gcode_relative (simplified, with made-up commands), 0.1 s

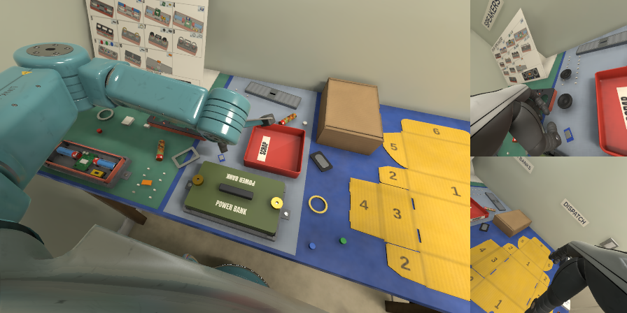R 314 -453 312, 0 0 -100, 100 0 0, 96, tips 15 -12 123, 21 106 124, 4 106 125. L 439 162 58, 2 -3 -100, -68 -73 1, 9, tips 17 -30 107, 18 -64 108, 6 -44 74. Base. Head 18 57. Camera 158 21 469, 52 17 -84, 31 -95 0

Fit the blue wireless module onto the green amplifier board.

T2 G91 G1 X-1.2 Y-2.0 Z-9.9 A0.0 B0.0 C0.0 S8.3
